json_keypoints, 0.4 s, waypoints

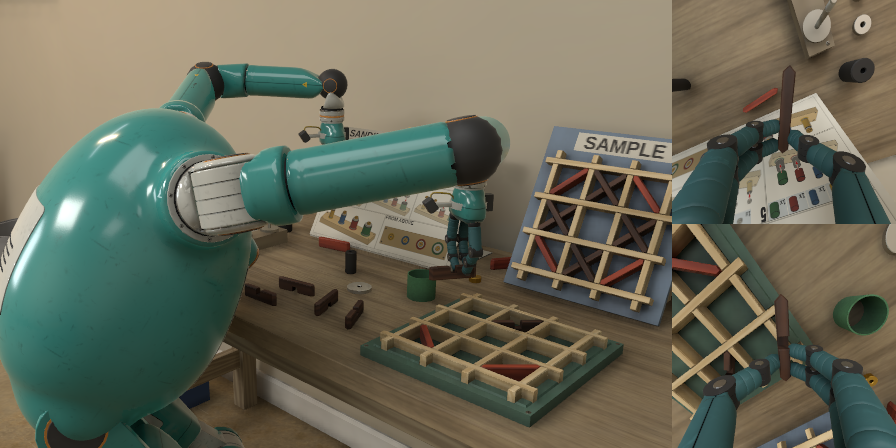R 539 -131 886, -1 -1 -100, 16 99 -1, 6, tips 0 -11 145, 12 12 146, -12 12 146. L 488 392 935, 0 0 -100, 3 100 0, 6, tips 0 12 144, 12 -11 146, -12 -12 146. Base. Camera -147 -1174 1320, 37 89 -28, 92 -38 0
{"right": {"points": [539.8, -129.9, 1005.8, 536.8, -143.8, 885.9, 540.9, -118.2, 885.7], "thumb": [0.0, -11.3, 144.5], "index": [11.5, 11.7, 145.7], "middle": [-11.5, 11.7, 145.9]}, "left": {"points": [487.9, 391.2, 1055.0, 487.9, 404.6, 935.1, 487.2, 378.9, 935.0], "thumb": [0.0, 11.6, 144.3], "index": [11.5, -11.0, 146.3], "middle": [-11.5, -11.6, 145.8]}, "base": [0.0, 0.0, 0.000]}

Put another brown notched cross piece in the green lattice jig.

{"right": {"points": [539.7, -130.5, 1005.8, 537.1, -141.4, 885.9, 540.2, -121.6, 885.7], "thumb": [0.0, 12.6, 131.6], "index": [11.5, -5.4, 137.6], "middle": [-11.5, -8.0, 136.9]}, "left": {"points": [487.5, 390.7, 1055.5, 487.6, 401.3, 935.5, 487.1, 381.3, 935.4], "thumb": [0.0, -11.4, 131.5], "index": [11.5, 8.5, 136.6], "middle": [-11.5, 5.8, 137.4]}, "base": [36.4, -62.7, -0.131]}
